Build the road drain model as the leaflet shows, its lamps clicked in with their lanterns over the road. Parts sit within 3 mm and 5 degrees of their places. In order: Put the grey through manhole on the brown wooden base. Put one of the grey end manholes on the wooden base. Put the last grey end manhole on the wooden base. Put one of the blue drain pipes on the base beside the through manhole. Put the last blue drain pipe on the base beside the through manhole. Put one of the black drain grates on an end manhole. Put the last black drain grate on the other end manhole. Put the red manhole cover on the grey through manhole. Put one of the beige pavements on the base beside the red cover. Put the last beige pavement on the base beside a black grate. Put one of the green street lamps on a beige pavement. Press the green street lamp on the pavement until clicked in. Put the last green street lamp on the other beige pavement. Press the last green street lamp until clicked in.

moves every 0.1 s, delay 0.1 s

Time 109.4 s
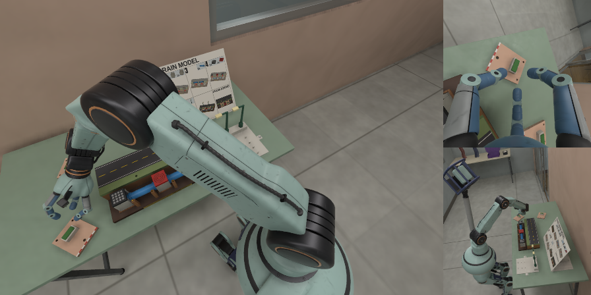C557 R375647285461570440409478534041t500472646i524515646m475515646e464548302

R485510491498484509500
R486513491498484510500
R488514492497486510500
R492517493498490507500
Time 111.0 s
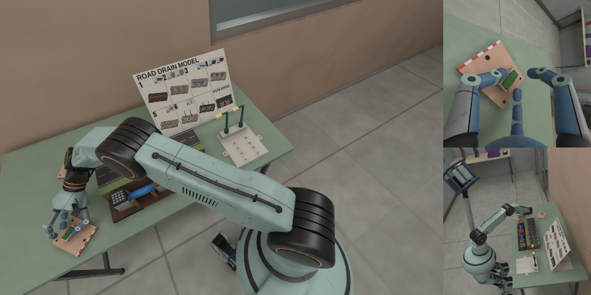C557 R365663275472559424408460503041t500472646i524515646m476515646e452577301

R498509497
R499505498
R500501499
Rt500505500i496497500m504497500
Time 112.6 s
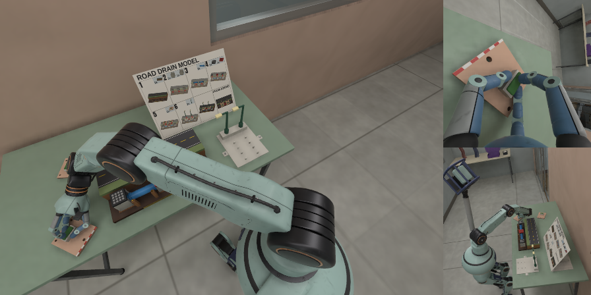C557 R364667273472559424409460503018t500481646i509506642m483512646e451580301

R503474504500506500500
R509465513500512500500m507491496
R515463523500516500500t500507497i499500499
R518464530500518500500t500508496i498499498m508490495
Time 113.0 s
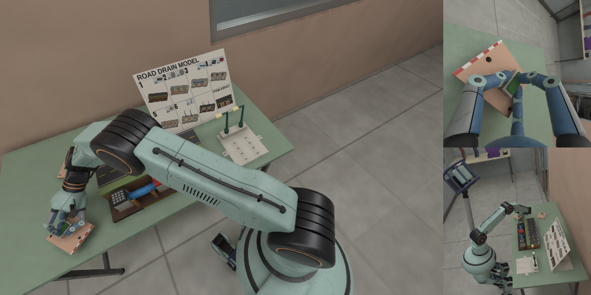C557 R366658276464559427409460512018t500481646i509505642m483511646e455567302

R520468534500518499500t500510496i496498498m510489494
R521471536500519499500i496498498
R521473537500518499500
R522475538500518499500t500510495
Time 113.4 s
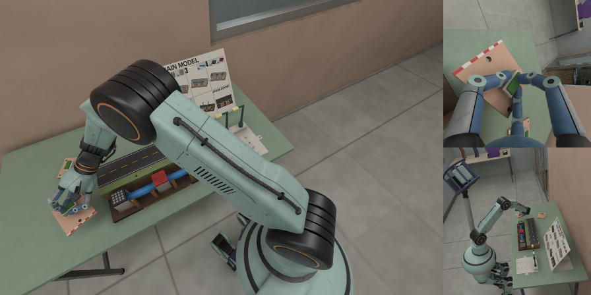C557 R374642293443559442418460541017t500481646i508505641m483511646e470543306

R522476538500519500500
R522477539500519500500
R522478539500518499500m510488494
R522479539500518499500
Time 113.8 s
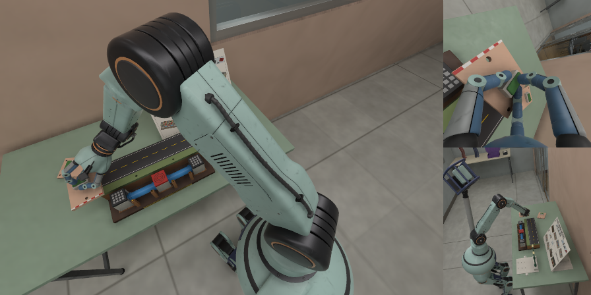C557 R382632309430558458431460560017t500481646i508505641m483511646e480533306

R522481539500519499500
R521482538500518500500
R520484536500517500500
R516488530501514499500
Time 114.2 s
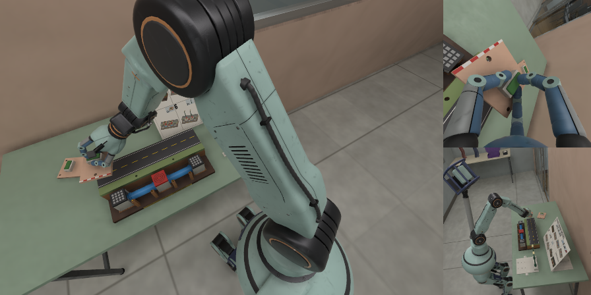C557 R393623329421559481452461579017t500481646i508504641m482510646e493523305

R512491523501511499500
R506495512500506500500
hold
Ri498499499m510487494
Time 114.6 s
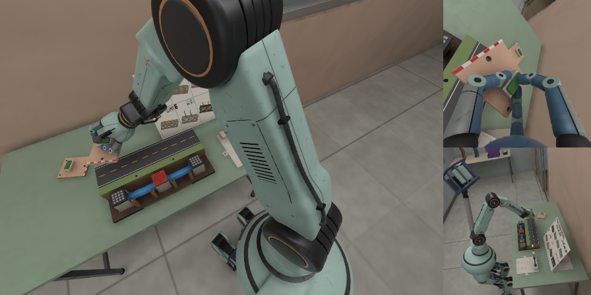C557 R397620337420559492463461584017t500481646i508504641m482510646e496521304

hold
hold
R500499500
B500501500
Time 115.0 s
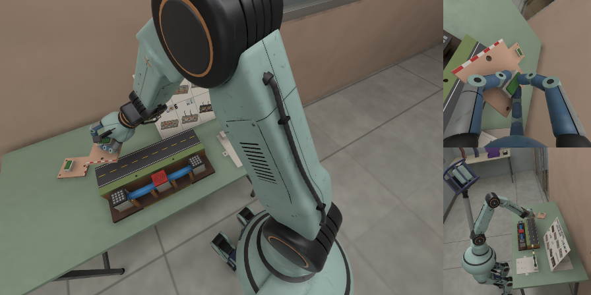C557 R397620337420559492463461584017t500480646i507504641m482510646e496521304

B501503500
B502506500
B503509500
B504511500
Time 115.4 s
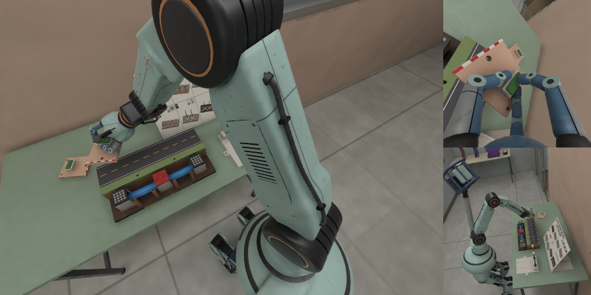C557 R397620337420559492463461584017t500480646i507504641m482510646e496521304

B505514500
B506517500
B507520500
Rt500511495i500499499m510487493 B508522500
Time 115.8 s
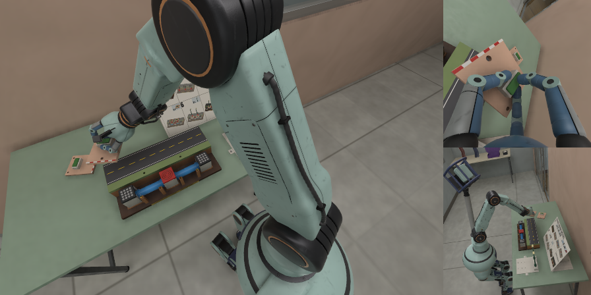C557 R397619337420559492463461584017t500480646i507504641m482510646e496521304

B508524499
B509527499
B510530500
B510531500
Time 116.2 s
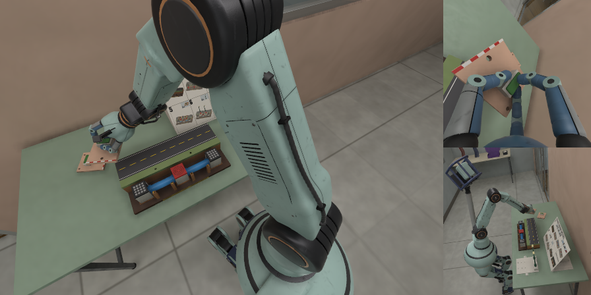C557 R397619337420559492463461584017t500480646i508504640m482510646e497521305

B511532500
B512533500
B512536500
B512537499
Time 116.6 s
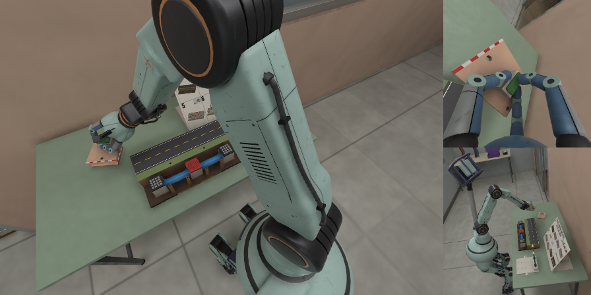C557 R397619337420559492463461584017t500480646i508504640m482510646e498521305

B513537499
Rt499511495i500500501m511487492 B514539500
B513539500
B513540500
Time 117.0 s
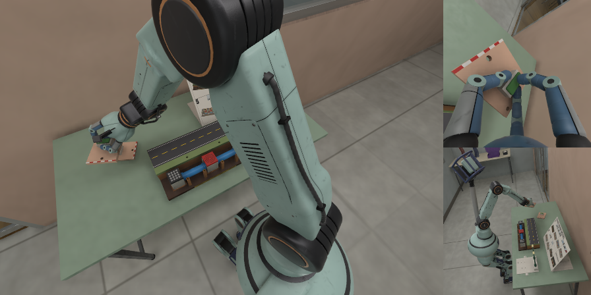C557 R397620337420559492463461584017t500480646i508504641m482510646e496521304

Rt499510496m510487494 B513540499
B514539499
B513538500
Rt500512495i497499499m513488492 B513538500
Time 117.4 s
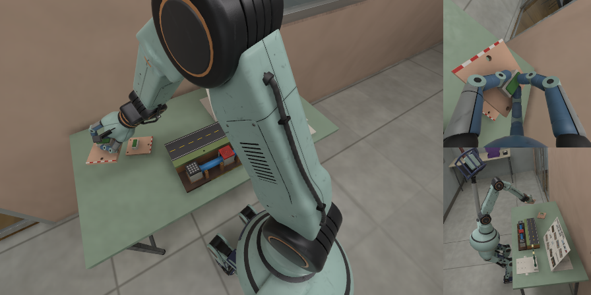C557 R397620337420559492463461584017t500480646i508504641m482510646e498521305

B513537500
Rt499512495i500501500m511487492 B512536500
B512535500
B511533499
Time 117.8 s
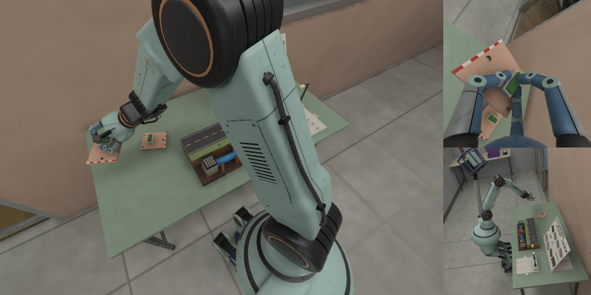C557 R397620337420559492463461584017t500480646i508504641m482510646e498521305

Rt499511495m510488493 B511532499
B511530500
B510528500
Rt499511495i500499500 B509526500
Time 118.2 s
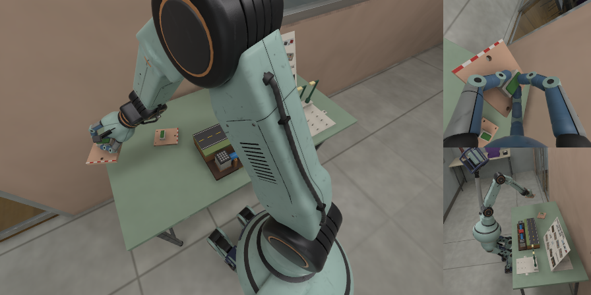C557 R397620337420559492463461584017t500480646i508505641m482510646e498521305

B508524500
B507522500
B506519499
B505516499
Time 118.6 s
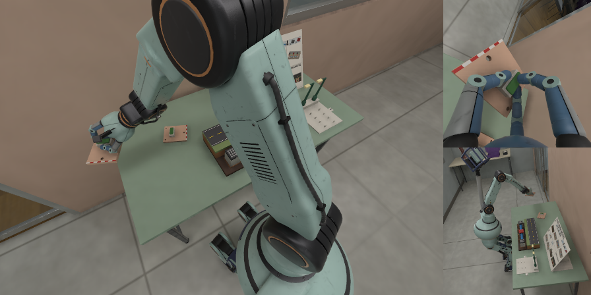C557 R397620337420559492463461584017t500480646i508504641m482510646e496521305

B504513500
B504510500
B503507500
B502504500
